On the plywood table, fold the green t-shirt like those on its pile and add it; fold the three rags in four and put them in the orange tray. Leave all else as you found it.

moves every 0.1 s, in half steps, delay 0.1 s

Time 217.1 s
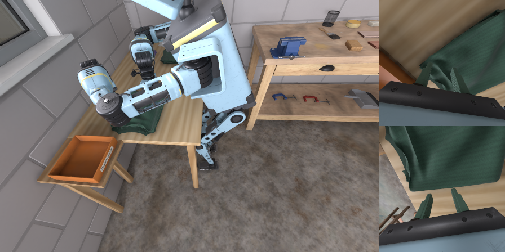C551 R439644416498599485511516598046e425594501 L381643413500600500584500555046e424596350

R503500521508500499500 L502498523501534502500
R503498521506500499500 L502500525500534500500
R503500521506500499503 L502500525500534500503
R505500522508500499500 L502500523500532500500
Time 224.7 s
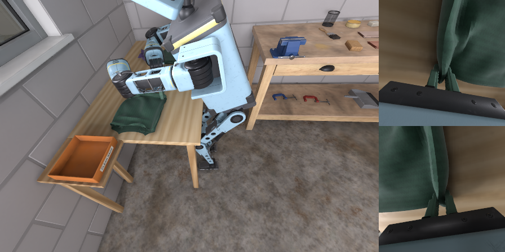C551 R442670448498599486511514598015e432608533 L385669457498599486489486402016e421603397

R499508494501500497493 L498506490500500500492
R499508492500500500495 L496506486500500500494
R501508493500500500495 L497508488500500500494
L499508492500500500495
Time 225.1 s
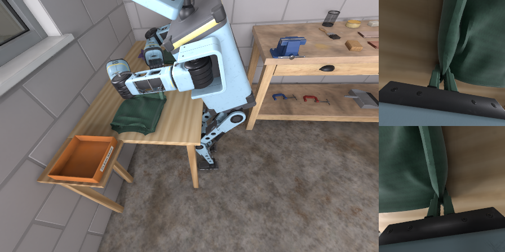C551 R442670447498599486511514598008e432608532 L385669455498599486489486402011e420603395

hold
hold
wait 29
R501492497504500498500 L498494495502500499500
R500476496505500498500 L498478495504500498500
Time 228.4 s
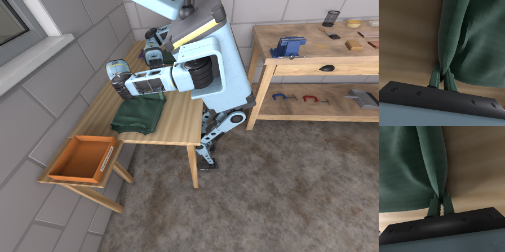C551 R442670447498599486511514598008e432608532 L385669455498599487488487402011e420603394

R498458495508500499500 L497458493506498499500
R498442495510500498500 L498444495510500498500
R498436496511500500500 L496438495510500498500
R497436497511500500500 L496438495511500500500
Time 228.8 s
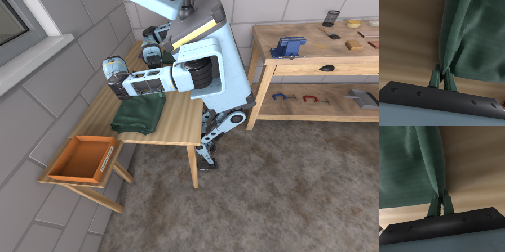C551 R442661446499600491511509599008e429603528 L384661454499600491489491401010e419599390

R497438497510500498500e488452477 L496440495511500500500
R497438497510500498500 L495440493510498498500
R496438500506498499500 L495440493505496498500
R495438502502494499500 L493440494502494499500
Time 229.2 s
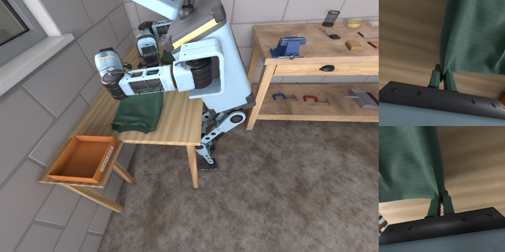C551 R441647446500600499511501599008e426594523 L384647453500600499489499401010e418593384

R493438505502492499500 L491438495500492500500
R492438506502492499500 L489438494500492500500
R489438505500494500500 L487438490500492500500
R487440506500494500500 L485438491500492500500
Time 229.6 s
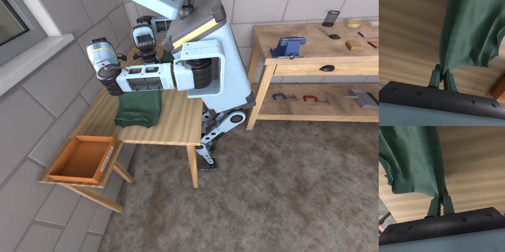C551 R440634446500600500506500600008e426586523 L382634451500600500494500400010e417587383

R488440507500492500500 L485442491500492500500
R487440510500492500500 L485442491500492500500
R485440511500492500500e508440514 L484440489500492500500
R483442512502490499500e510436513 L484440488500490500500
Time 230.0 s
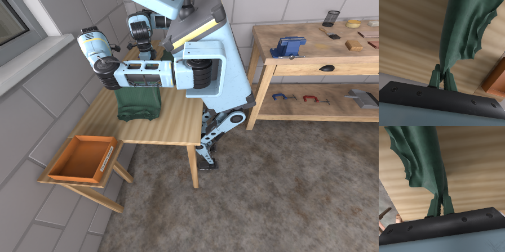C551 R437621448500600500501500600008e426579524 L379621449500600500500500400010e417580384

R480442515504484500500e512442512 L481442487503484501500
R478444519504480500500e514444511 L479444487505478502500
R475446522505478502500e518442516 L478446486505478502500e504484498
R475448527507478501500e521444517 L478450484505478502500e504476498
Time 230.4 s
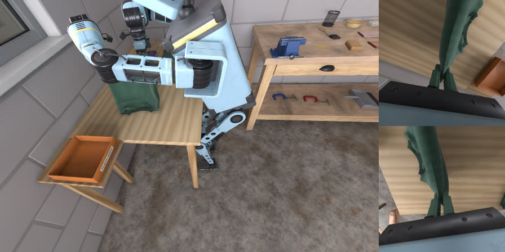C551 R433608451499600502490498599008e429565527 L375608447499600502511502401010e418573384

R474450529506478499500e523446518 L477452482505478502500
R472450530504478500500e524452520 L479450481505476502500
R471454533505478502500e523458518 L481456482504476500500
R470456531505476502500e524458516 L483456481505476502500
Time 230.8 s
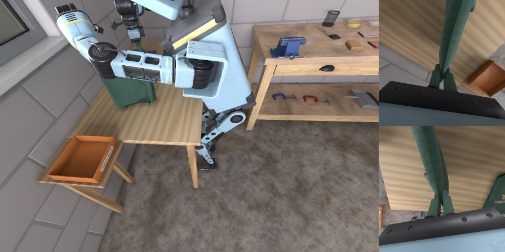C551 R427597457498600506474494596008e434554531 L370597443498600506527506404010e419567384

R467462530507476501500e521466513 L487462481505476502500
R468468527507476501500e517474508 L491468480505476502500
R469472524506476504500e518472507 L494472481506476504500
R469474524504476505500e516480511 L496474482506476504500
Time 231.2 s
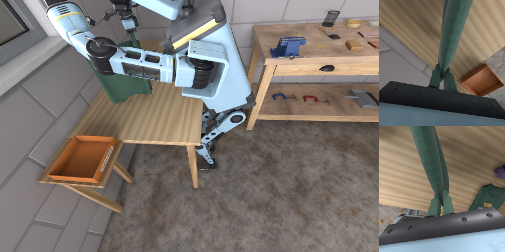C551 R420589464496599510457489590008e438547534 L368589439495599509543510410010e420563382

R469476524504476505500 L501476482506476504500
R467478523506476504500 L501478482504476505500
R467478523507476506500 L499478483504474505500
R468480523504476505500e510488509 L499480483504474505500
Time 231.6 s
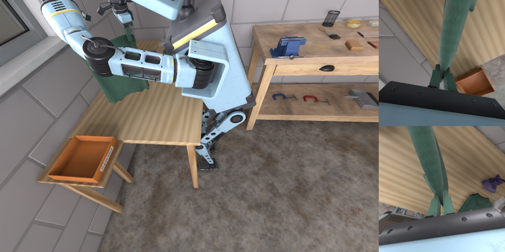C551 R413584469490599512442485580008e440544536 L367584435490599512558516420010e421561377

R468480523504476505500e517480510 L499482483506476504500
R468482521504476505500e511486506 L501482482506476504500
R466486517507474506500e504496505 L501484482504476505500
R465486515505474507500 L499484483504476505500
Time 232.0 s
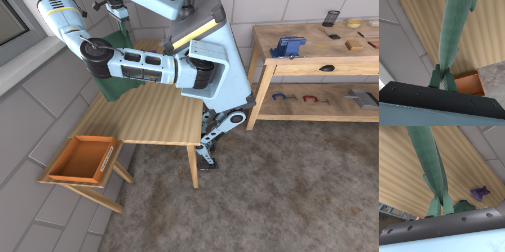C551 R406580474485598513430480568008e443542537 L367580431485598513571520433010e421560372

R466490513504476505500 L499490483504476505500
R467490510504478505500 L499492483504476505500
R466492506505476507500 L499492483504476505500
R467494504505476507500 L499494483504474505500
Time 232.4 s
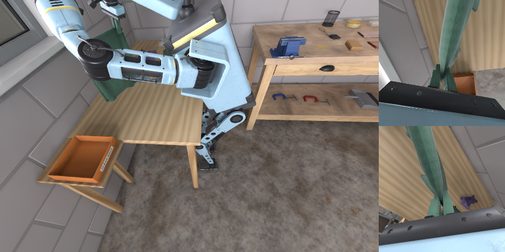C551 R398577477479597513419475554008e442542538 L367577428478597513581525447010e422559367

R466496502504476505500 L502496484504474505500
R465496500502476505500 L504496485502476505500
R464498498501476506500 L506496484501476506500
R464498498501476506500 L510496483501476506500
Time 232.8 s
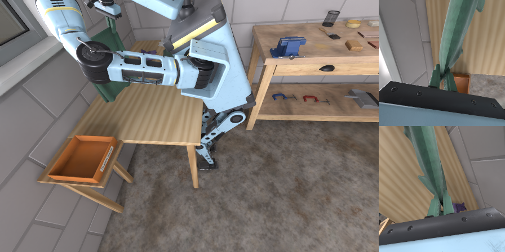C551 R391576477472595511412470537008e441544537 L368576424472595511588530463010e423559363

R462498499502476505500 L512498484501476506500
R463496496503474507500 L513498485502476505500
R463496496501474508500 L513498485502474505500
R463498496501476506500 L514498487501474506500e512486482
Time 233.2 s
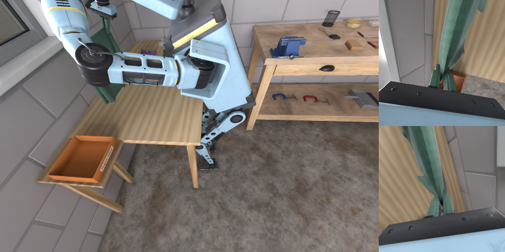C551 R383576476466594507408466520008e440546537 L370576421466594507592534480010e425559359

R464500498501476506500 L514498487501476506500e514476483
R466500497501476506500 L515498489502476505500e511482486
R465498496501476506500 L516498491502476505500
R467498495501476506500 L514500492500476504500
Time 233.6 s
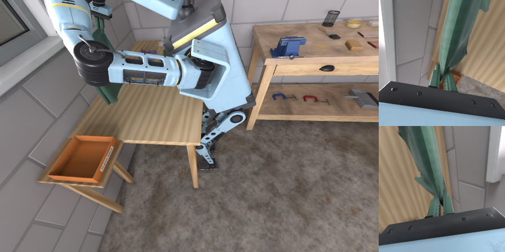C551 R375575476462592501408462503008e439548536 L373575418461592501592539497009e427555355

R469498494501476506500 L515498494500476504500e508480499
R468500492500476504500 L515500495499474503500e512472501
R469500490500474504500 L518498496499474503500e511474504
R470502487499474503500 L518500496499476503500e511476504
